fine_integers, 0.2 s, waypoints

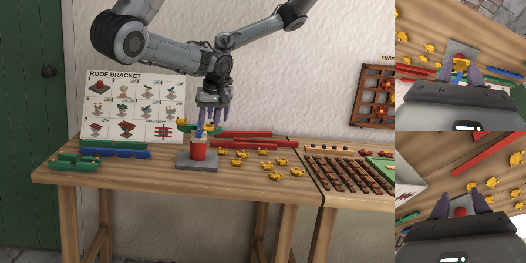R 366 -85 141, 0 0 -100, -76 -65 0, 53. L 187 87 180, 19 -8 -98, 41 91 0, 35. Base. Camera -670 707 508, 79 -53 -32, -54 -84 7
36609,-8526,14113,-28504,13170,48,5254,18718,8650,18037,6114,28702,-635,3549,0,0,0

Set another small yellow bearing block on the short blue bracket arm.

36626,-8544,14115,-28507,13172,38,5254,21214,8961,19637,7613,28363,-793,0,27,-3,-7
